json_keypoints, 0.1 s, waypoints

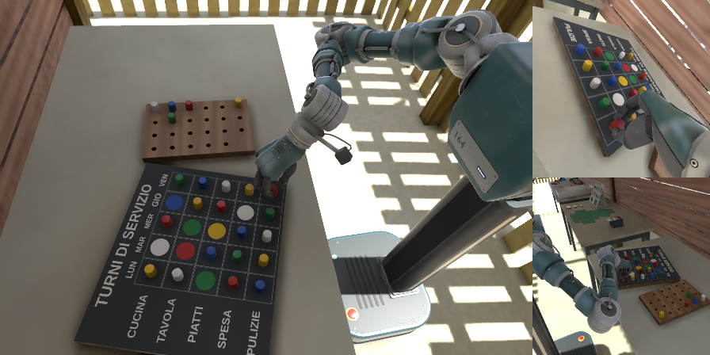R 435 -89 59, 0 0 -100, 95 33 0, 13, tips 15 33 124, 23 60 125, 6 61 124, -10 43 56, -22 42 51. Base. Camera 574 315 715, -16 -55 -82, -98 18 7
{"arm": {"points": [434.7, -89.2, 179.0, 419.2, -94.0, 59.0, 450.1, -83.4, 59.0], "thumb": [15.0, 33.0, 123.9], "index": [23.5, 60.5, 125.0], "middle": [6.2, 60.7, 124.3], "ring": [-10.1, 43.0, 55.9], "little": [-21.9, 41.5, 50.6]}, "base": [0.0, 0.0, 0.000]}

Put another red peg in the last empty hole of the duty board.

{"arm": {"points": [434.5, -89.9, 168.6, 424.9, -92.1, 48.6, 443.9, -85.6, 48.6], "thumb": [16.2, 45.3, 119.4], "index": [22.1, 52.8, 122.3], "middle": [5.8, 55.3, 122.2], "ring": [-10.4, 42.4, 56.1], "little": [-20.7, 39.7, 52.0]}}
